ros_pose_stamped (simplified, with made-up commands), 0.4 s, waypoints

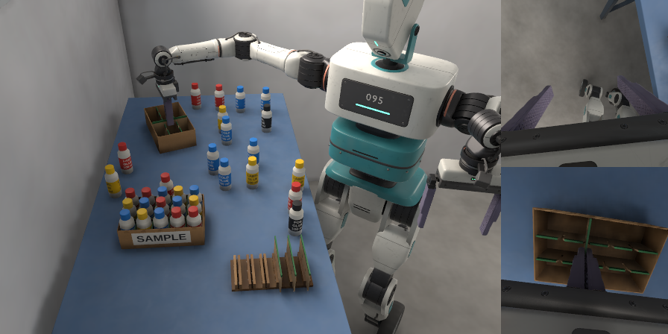R 221 -735 71, -1 0 -100, -54 -84 0, 2. L 360 300 213, 0 0 -100, 42 -91 0, 128. Base. Camera 1226 332 919, -66 -46 -60, -57 82 0
right_pose: {position: {x: 0.2207, y: -0.7351, z: 0.0712}, orientation: {x: 0.960, y: -0.279, z: -0.003, w: 0.001}}
right_gripper: {position: 0.0019}
left_pose: {position: {x: 0.3602, y: 0.3000, z: 0.2134}, orientation: {x: 0.976, y: 0.217, z: 0.000, w: 0.002}}
left_gripper: {position: 0.1280}
base: {forward: 0.0000, left: 0.0000, turn_left: 0.000}

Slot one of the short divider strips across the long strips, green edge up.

right_pose: {position: {x: 0.2210, y: -0.7350, z: 0.0587}, orientation: {x: 0.960, y: -0.279, z: 0.002, w: 0.001}}
right_gripper: {position: 0.0169}
left_pose: {position: {x: 0.3602, y: 0.2999, z: 0.2136}, orientation: {x: 0.976, y: 0.217, z: 0.000, w: 0.001}}
